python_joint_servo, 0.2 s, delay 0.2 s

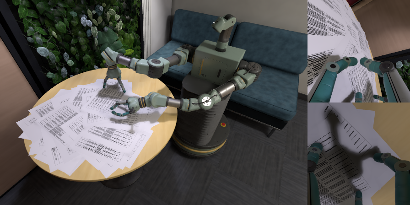R joints 98 0 85 79 37 117 -76, 458 -525 17, -11 -4 -99, -71 70 5, 128, tips 0 -87 145, 37 22 147, -75 44 144. L joints 73 -22 -63 45 -159 29 25, 674 -347 59, 64 -74 -21, 21 -9 97, 63, tips 0 12 147, 10 -6 147, -83 -48 140. Torso joints 79. Camera 1109 197 761, -60 -39 -70, -55 84 1
right.servo_j([1.718, 0.008, 1.481, 1.371, 0.648, 2.049, -1.320])
right.gripper.move(0.128)
right.move_thumb(0.000, -0.087, 0.145)
right.move_index(0.037, 0.022, 0.147)
right.move_middle(-0.075, 0.044, 0.144)
left.servo_j([1.269, -0.383, -1.103, 0.786, -2.770, 0.499, 0.428])
left.gripper.move(0.063)
left.move_thumb(0.000, 0.012, 0.147)
left.move_index(0.010, -0.006, 0.147)
left.move_middle(-0.083, -0.048, 0.140)
torso.move(0.079)

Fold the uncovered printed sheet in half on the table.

right.servo_j([1.712, 0.011, 1.483, 1.361, 0.642, 2.052, -1.314])
right.move_index(0.037, 0.021, 0.147)
right.move_middle(-0.075, 0.044, 0.145)
left.servo_j([1.243, -0.405, -1.088, 0.724, -2.743, 0.443, 0.429])
left.move_index(0.011, -0.006, 0.147)
